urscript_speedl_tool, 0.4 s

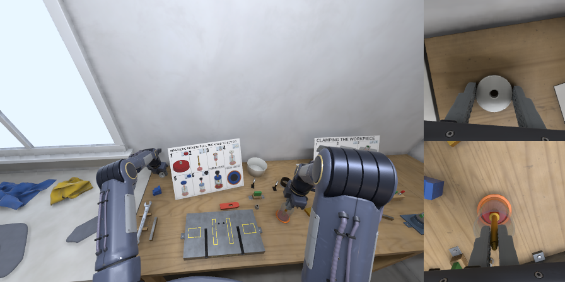R 364 641 363, 0 100 0, -21 0 -98, 9. L -333 731 643, 4 97 26, 98 0 -18, 47. Base. Camera 749, 0 58 81, 100 0 0

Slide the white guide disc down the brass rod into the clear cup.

speedl(in_tool([-0.001, 0.000, -0.015, 0.01, -0.01, 0.00]), a=5) # right
rq_move(176) # right
speedl(in_tool([0.003, 0.001, -0.016, 0.00, 0.00, 0.00]), a=5) # left
rq_move(169) # left
set_base([0.000, 0.000, 0.000])
